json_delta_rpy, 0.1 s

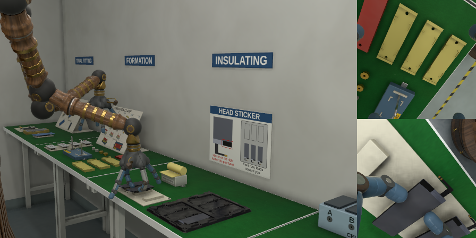R 549 -91 27, 5 2 -100, -34 94 0, 41, tips 0 -31 163, 127 0 172, 0 29 164, -124 0 173. L 479 471 221, 0 0 -100, 0 -100 0, 195, tips 0 110 179, 110 0 179, 0 -110 179, -110 0 179. Camera 168 -1693 591, 34 93 -15, 94 -34 0

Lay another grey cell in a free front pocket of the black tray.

{"right": {"position": {"x": 0.0, "y": -0.4, "z": 1.0}, "grip": 0.13, "index": {"index_x": -1.3, "index_y": 0.0, "index_z": -0.2}, "ring": {"ring_x": 1.7, "ring_y": 0.0, "ring_z": -0.1}}}
